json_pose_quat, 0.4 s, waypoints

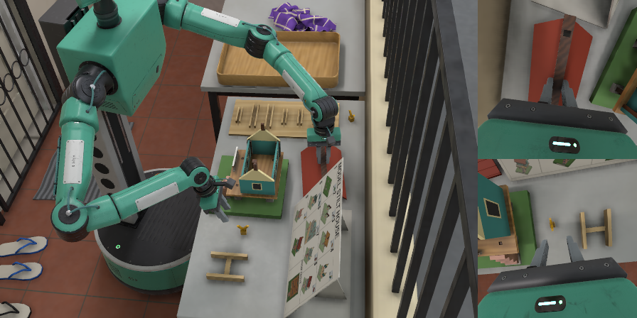R 530 -320 132, 33 9 -94, 25 -97 0, 38. L 758 26 84, 5 -17 -98, -95 -31 0, 18. Base. Camera 1069 -1310 1595, -29 61 -74, 94 34 -8
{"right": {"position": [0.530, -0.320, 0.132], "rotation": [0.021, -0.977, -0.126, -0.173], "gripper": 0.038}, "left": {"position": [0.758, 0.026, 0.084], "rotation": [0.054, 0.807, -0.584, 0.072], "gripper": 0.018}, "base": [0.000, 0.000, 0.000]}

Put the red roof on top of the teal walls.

{"right": {"position": [0.548, -0.357, 0.105], "rotation": [0.023, -0.976, -0.132, -0.173]}, "left": {"position": [0.758, 0.026, 0.123], "rotation": [0.054, 0.806, -0.585, 0.071], "gripper": 0.001}}
